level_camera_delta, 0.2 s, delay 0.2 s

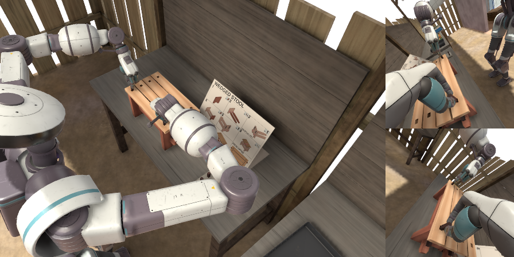R -142 1078 894, 17 97 16, -52 -5 85, 0, tips 21 44 152, 24 71 154, 9 56 79. L -327 1077 1128, -3 100 -1, -65 -1 76, 0, tips 22 -44 153, 25 -70 155, 9 -56 79. Base. Camera 1323, 0 79 61, 100 0 0

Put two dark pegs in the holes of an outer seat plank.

R500516500500500500500t500499500i500501500m500499501 L501515500500501500501t500501500i501500500m500500500 B500500500
